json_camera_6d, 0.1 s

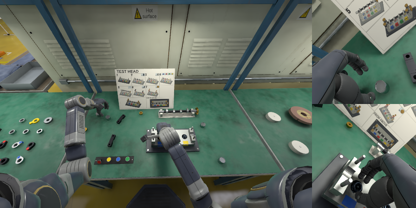R 26 187 682, 0 66 75, -11 -75 65, 24, tips 14 27 124, 24 67 125, 6 65 126, -10 43 56, -22 42 51. L -352 48 781, 0 65 76, -15 75 -65, 46, tips 15 -16 124, 24 -77 125, 6 -77 125, -10 -40 66, -22 -39 59. Base. Camera 709, 0 -66 -75
{"right": {"position": [0.026, 0.187, 0.682], "rotation": [-0.994, 0.083, -0.069, -0.108, -0.750, 0.653], "gripper": 0.024, "thumb": [0.014, 0.027, 0.124], "index": [0.024, 0.067, 0.125], "middle": [0.006, 0.065, 0.126], "ring": [-0.010, 0.043, 0.056], "little": [-0.022, 0.042, 0.051]}, "left": {"position": [-0.352, 0.048, 0.781], "rotation": [0.988, 0.116, -0.102, -0.154, 0.748, -0.646], "gripper": 0.046, "thumb": [0.015, -0.016, 0.124], "index": [0.024, -0.077, 0.125], "middle": [0.006, -0.077, 0.125], "ring": [-0.010, -0.040, 0.066], "little": [-0.022, -0.039, 0.059]}, "base": [0.000, 0.000, 0.000]}

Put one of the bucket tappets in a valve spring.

{"right": {"position": [0.025, 0.168, 0.660], "rotation": [-0.994, 0.084, -0.069, -0.109, -0.750, 0.652], "gripper": 0.029, "thumb": [0.015, 0.025, 0.124], "index": [0.024, 0.067, 0.125], "middle": [0.006, 0.069, 0.126], "ring": [-0.010, 0.041, 0.062], "little": [-0.022, 0.040, 0.056]}, "left": {"position": [-0.351, 0.049, 0.781], "rotation": [0.988, 0.116, -0.102, -0.155, 0.747, -0.647], "gripper": 0.046, "thumb": [0.015, -0.016, 0.124], "index": [0.024, -0.077, 0.125], "middle": [0.006, -0.077, 0.125], "ring": [-0.010, -0.040, 0.066], "little": [-0.022, -0.039, 0.058]}, "base": [0.000, 0.000, 0.000]}
